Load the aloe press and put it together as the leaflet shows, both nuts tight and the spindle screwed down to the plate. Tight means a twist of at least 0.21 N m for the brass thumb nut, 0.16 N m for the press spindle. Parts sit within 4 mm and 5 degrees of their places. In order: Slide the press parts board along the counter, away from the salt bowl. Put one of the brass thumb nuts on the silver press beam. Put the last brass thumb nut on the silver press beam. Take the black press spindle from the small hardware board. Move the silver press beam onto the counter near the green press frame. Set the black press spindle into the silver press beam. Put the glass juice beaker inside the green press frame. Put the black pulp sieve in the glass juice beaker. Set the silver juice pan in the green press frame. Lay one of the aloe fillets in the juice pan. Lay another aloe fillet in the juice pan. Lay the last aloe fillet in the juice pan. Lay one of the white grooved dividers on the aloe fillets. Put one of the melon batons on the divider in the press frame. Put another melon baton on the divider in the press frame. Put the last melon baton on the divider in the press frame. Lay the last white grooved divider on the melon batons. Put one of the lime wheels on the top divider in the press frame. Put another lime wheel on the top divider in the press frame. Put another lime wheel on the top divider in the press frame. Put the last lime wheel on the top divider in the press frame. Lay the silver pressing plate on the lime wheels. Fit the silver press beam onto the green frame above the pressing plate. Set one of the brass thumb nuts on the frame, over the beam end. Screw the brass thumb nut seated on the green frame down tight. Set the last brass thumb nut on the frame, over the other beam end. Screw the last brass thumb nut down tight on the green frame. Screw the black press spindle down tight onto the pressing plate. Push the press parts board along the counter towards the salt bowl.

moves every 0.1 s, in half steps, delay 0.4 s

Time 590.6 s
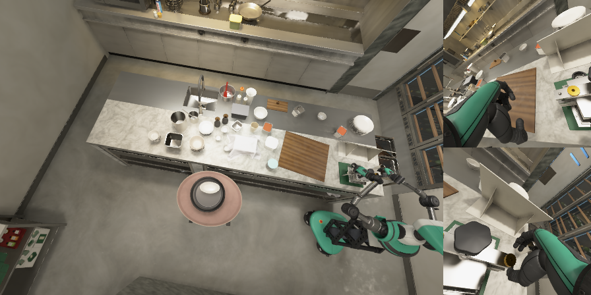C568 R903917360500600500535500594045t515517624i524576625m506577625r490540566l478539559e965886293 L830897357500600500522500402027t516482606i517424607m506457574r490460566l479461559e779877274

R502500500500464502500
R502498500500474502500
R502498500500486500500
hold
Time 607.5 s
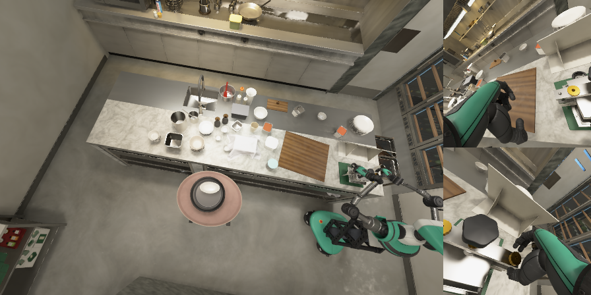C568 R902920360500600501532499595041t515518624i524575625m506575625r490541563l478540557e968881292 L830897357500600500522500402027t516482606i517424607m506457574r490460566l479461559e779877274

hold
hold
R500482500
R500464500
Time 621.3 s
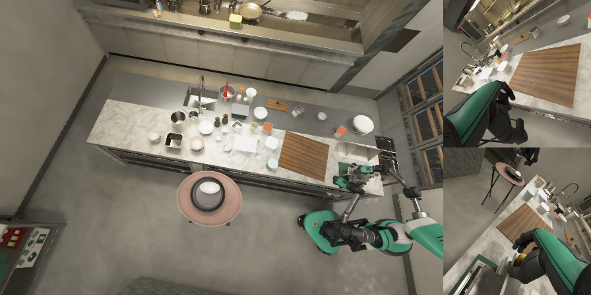C568 R855921363500600500401500516035t515522625i524572626m507572625r490541565l478539559e943894313 L777897333500600500550500414027t516482606i517424607m506457574r490460566l479461559e753877239

R474500530i498493499m500498500
R464498498i499498500m500501500
R462498465i500501500
R471498444e528508501
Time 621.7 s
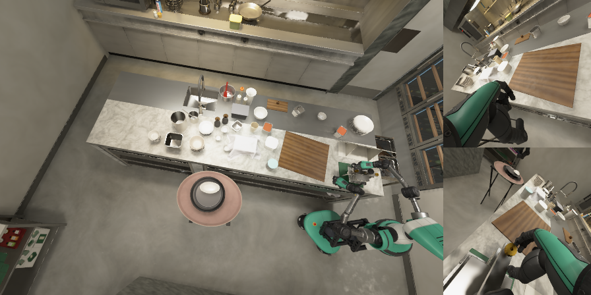C568 R857922374500600499401500516036t515522625i524574626m506572625r490540566l479539560e938892313 L776897333500600500550500414027t516482606i517424607m506457574r490460566l479461559e753877239

R491498435e553508499
R507498436t507502500
R521498453t510507500
R532498481t505505499
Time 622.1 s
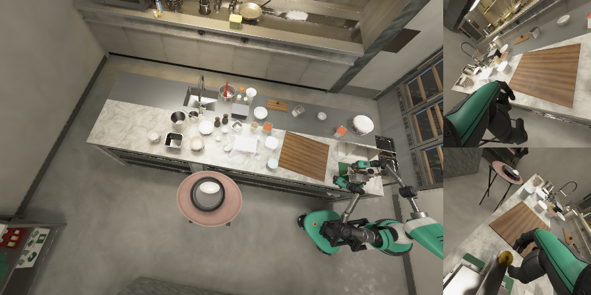C568 R851922374500600499401500516034t515522625i523571626m506572625r490540566l479539560e931891313 L777897333500600500550500414027t516482606i517424607m506457574r490460566l479461559e754877239

R538500517t500501500
R535502545
R521502565
R508502570m499492498
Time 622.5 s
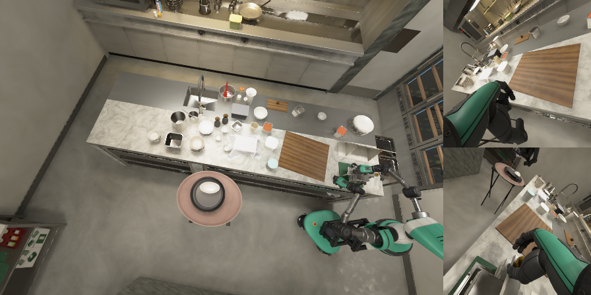C568 R853921362500600500401500516035t516522625i524572625m506572625r490540566l479539560e941893313 L777897333500600500550500414027t516482606i517424607m506457574r490460566l479461559e753877239

R491502559i499494500m500493499
R474500534i499493499m500499500
R462498497i500498500
R461496467
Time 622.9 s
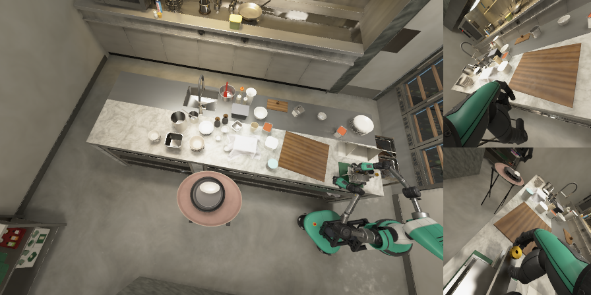C568 R857921370499600499401500516039t515522625i525578626m506574626r490540566l479539560e941893313 L776897332500600500550500414027t516482606i517424607m506457574r490460566l479461559e753877239

R474498443i500501500
R489498435e549514499
R507500436e557510498
R519498451t509508500
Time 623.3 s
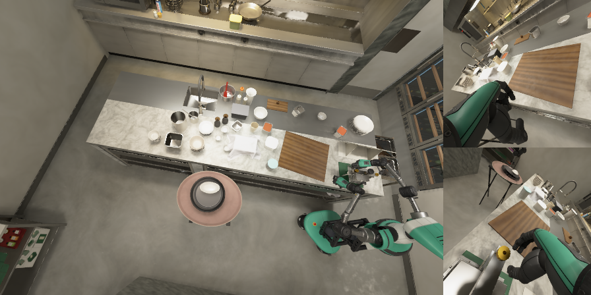C568 R852922375500600499401500516034t515522625i524571625m506571625r490540566l479539560e931890313 L777897333500600500550500414027t516482606i517424607m506457574r490460566l479461559e754877239

R533500484
R538498515t501501500
R532500546t499499500
R523500565
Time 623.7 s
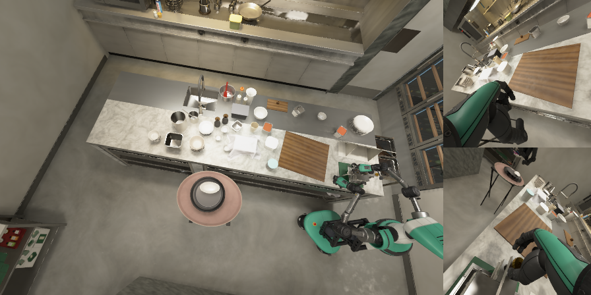C568 R851921364500600500401500516036t514520625i524571625m506572625r490540566l479539560e939893313 L777897333500600500550500414027t516482606i517424607m506457574r490460566l479461559e753877239

R507502572m499492498
R493502562m499493499
R474500530i499493499m500499500
R462498497i500499500
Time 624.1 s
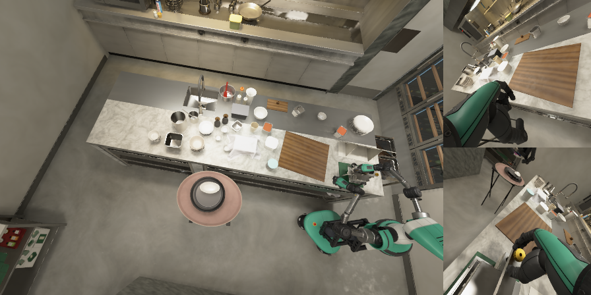C568 R856921367499600499401499516039t516522625i524574626m507579627r490540566l479539560e943893313 L776897332500600500550500414027t516482606i517424607m506457574r490460566l479461559e753877239

R462498465
R471498444m500501500
R491498435e549510500
R505500436t506503500e555510498
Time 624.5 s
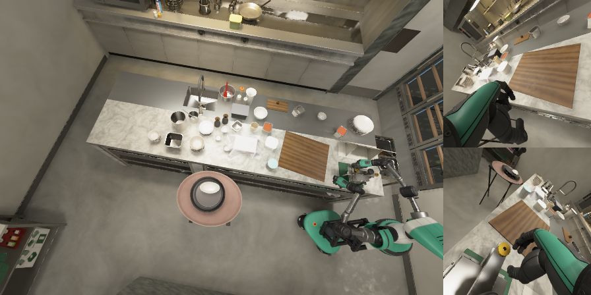C568 R855922376500600498401500516034t515522625i524572625m506570625r490540566l479539560e932891313 L777897333500600500550500414027t516482606i517424607m506457574r490460566l479461559e753877239

R521498453t508508500e551508497
R534498482e543504496
R538498517t500501500e521500498
R534500547
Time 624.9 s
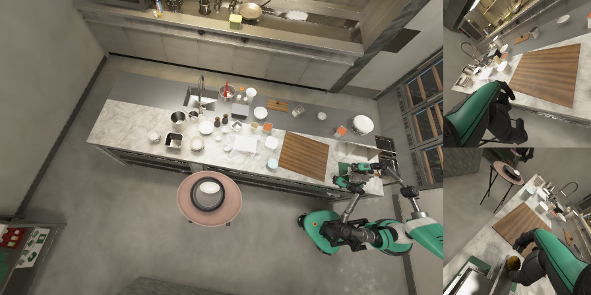C568 R851922366500600499401500516041t511516625i524572625m506572625r490540566l479539560e936892313 L777897333500600500550500414027t516482606i517424607m506457574r490460566l479461559e753877239

R521502565
R507504572m499492499
R491502559m499493499
R476500534i498493499m500499500
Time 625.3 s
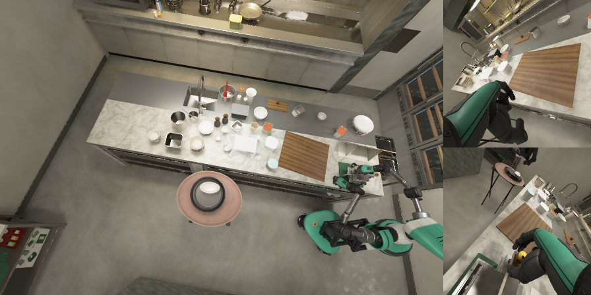C568 R856921364499600500401500516036t516522625i524572625m507576626r490540566l479539560e944893313 L776897332500600500550500414027t516482606i517424607m506457574r490460566l479461559e753877239

R462498497i499498500
R461498467i500501500
R472498442i501501500
R491498435
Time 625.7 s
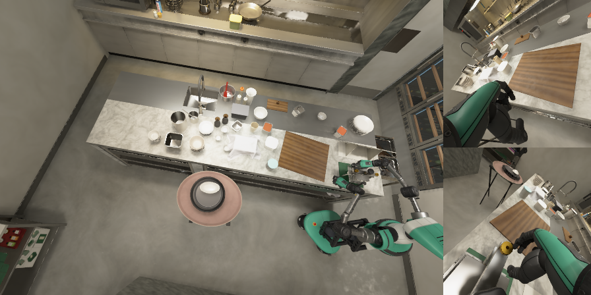C568 R856922376500600498401500516034t515522625i524572625m506571625r490540566l479539560e935891313 L777897333500600500550500414027t516482606i517424607m506457574r490460566l479461559e753877239

R507498436e557510498
R519498449t509508500
R533498484
R538500515t500501500
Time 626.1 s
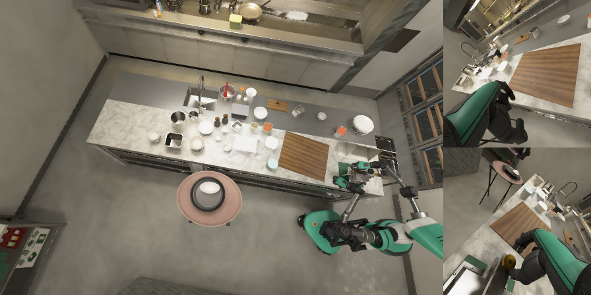C568 R850922370500600500401500517039t507517624i524572625m506572626r490540566l479539560e933891313 L777897333500600500550500414027t516482606i517424607m506457574r490460566l479461559e753877239

R532500546
R523502565t499499500
R507502572m499493498
R493502562i498495500m499493498
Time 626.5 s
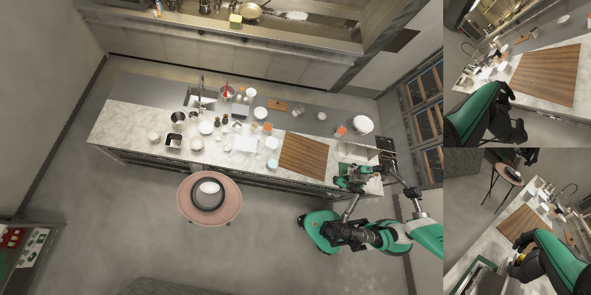C568 R855921363500600500401500516034t516523625i524572625m506572626r490540566l479539560e943893313 L777897332500600500550500414027t516482606i517424607m506457574r490460566l479461559e753877239

R474500532i498493500m500499500
R462498499i499498500
R462498465i500500499
R471498444i500501500
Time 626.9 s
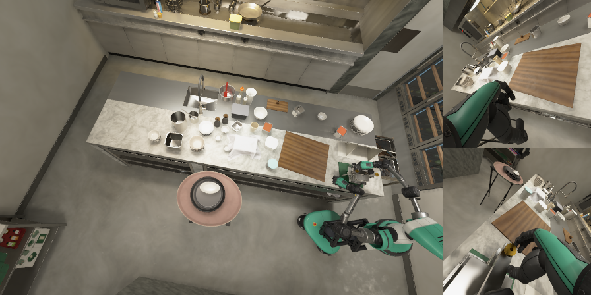C568 R857922374500600499401500516036t515522625i525574626m506572625r490540566l479539560e938892313 L776897333500600500550500414027t516482606i517424607m506457574r490460566l479461559e753877239

R491500435e551508501
R508500434e559506498
R521498451t509508500e556508496
R529496477
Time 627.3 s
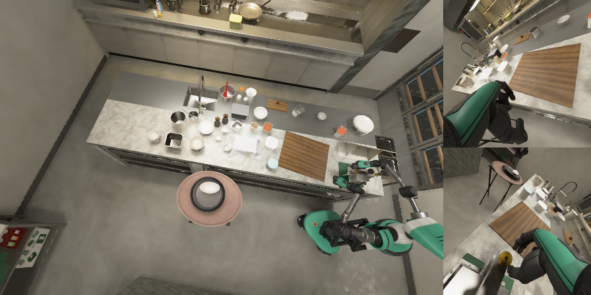C568 R850921372500600499401500516035t513521625i523571625m506571625r490540566l479539560e931891313 L777897333500600500550500414027t516482606i517424607m506457574r490460566l479461559e754877239

R521498494t501501500
Rt499500500
hold
hold
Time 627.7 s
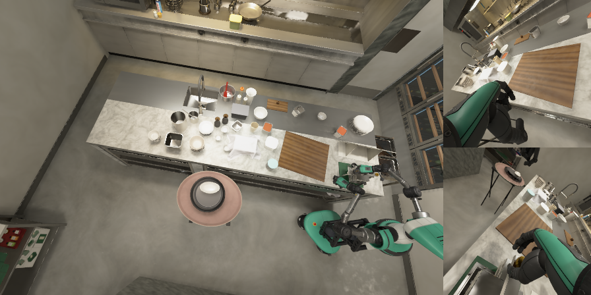C568 R853921362500600500401500516035t516522625i523572626m506571625r490540566l479539560e942893313 L777897333500600500550500414027t516482606i517424607m506457574r490460566l479461559e753877239

R504498503
R515498521
R525498543
R521500563
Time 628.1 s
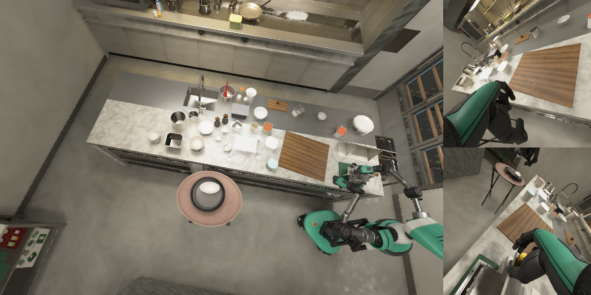C568 R855921362500600499401500516034t515522625i523572626m506571625r490540566l479539560e945893313 L777897333500600500550500414027t516482606i517424607m506457574r490460566l479461559e753877239

R511502573m498492498
R495502562i499495499m499492498
R477500539i499493499m500498500
R464498500m500501500
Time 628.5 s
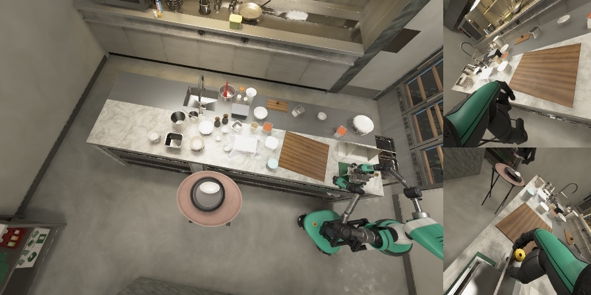C568 R857921366499600499401500516039t515522625i524573626m508580627r490540566l479539560e943893313 L776897332500600500550500414027t516482606i517424607m506457574r490460566l479461559e753877239

R461498469i500500499
R471498444i500501500m500501500
R487498435
R507500436e557510498
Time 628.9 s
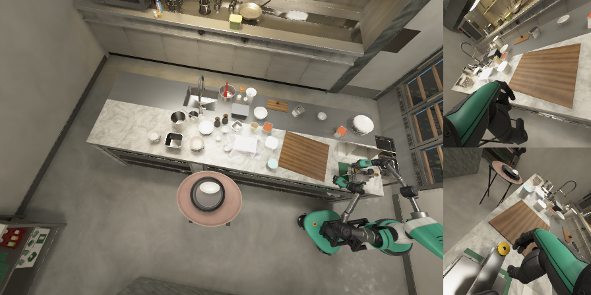C568 R855922377500600498401500516034t515522625i524571625m506571625r490540566l479539560e932890313 L777897333500600500550500414027t516482606i517424607m506457574r490460566l479461559e753877239

R519498449t509507500
R532498481
R537500511t501501500
R533502542t499500500
